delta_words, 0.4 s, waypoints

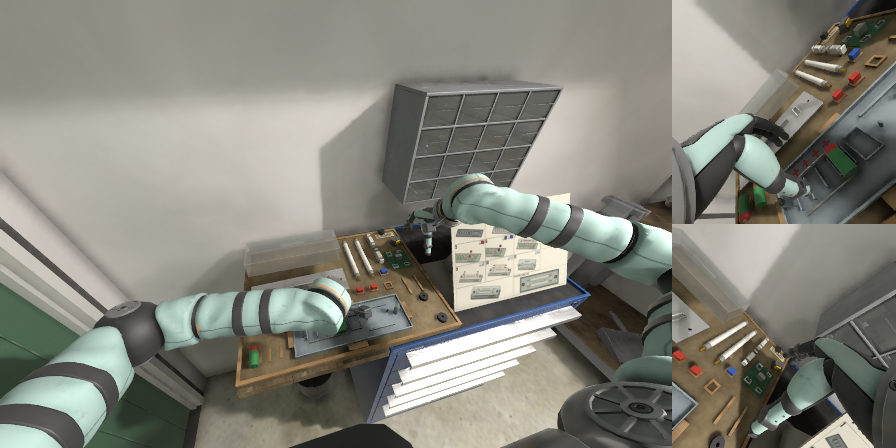R 212 393 436, 0 100 0, -24 0 97, 81, tips 13 -10 103, 20 89 104, 5 90 105. L -31 511 305, 1 100 1, 24 1 -97, 59, tips 12 -3 105, 20 -75 105, 6 -75 105. Base. Head -14 38. Camera 1580, 0 62 78, 100 0 0

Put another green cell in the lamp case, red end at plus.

R left 1 tipaway 0 L left 114 down 5 away 8 tipnear 1 open 1t500500500i500500500m500500500 B500500500
